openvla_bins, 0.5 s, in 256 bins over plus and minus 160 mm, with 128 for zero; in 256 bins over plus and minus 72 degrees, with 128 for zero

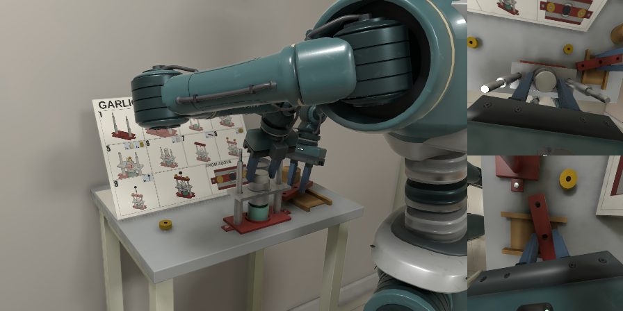R 173 87 1153, -20 97 10, -78 -22 58, 28. L 64 44 976, -19 78 59, 89 -12 45, 48. Base. Camera 473, 3 -95 -32

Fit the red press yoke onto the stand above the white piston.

128 96 117 128 131 129 0 131 103 116 126 127 127 112 128 128 128
